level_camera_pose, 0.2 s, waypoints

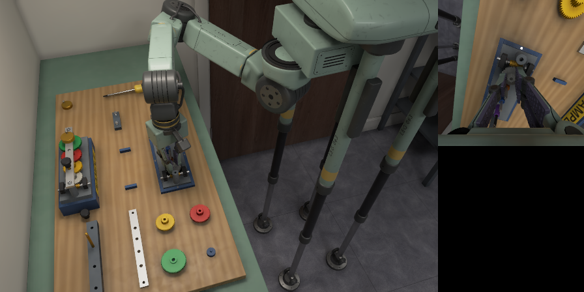R -117 728 600, 1 100 0, -81 1 -59, 17. Base. Camera 791, 0 74 67, 100 -1 0
R471682400501600500419501441017 B500500500

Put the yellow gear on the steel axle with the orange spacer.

R471680400
